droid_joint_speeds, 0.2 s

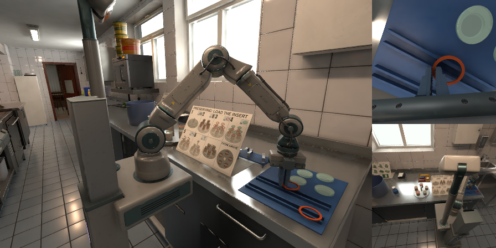R joints 26 39 -28 103 25 45 -103, 408 -375 41, 0 0 -100, 59 -81 0, 6. Torso joints 563. Base. Camera -233 -610 429, 59 76 -25, 79 -62 -3

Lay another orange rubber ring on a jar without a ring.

[-0.35, -0.11, -0.17, -0.28, -0.05, 0.44, 0.42, 0.95, -0.003, 0.000, 0.000, 0.00]
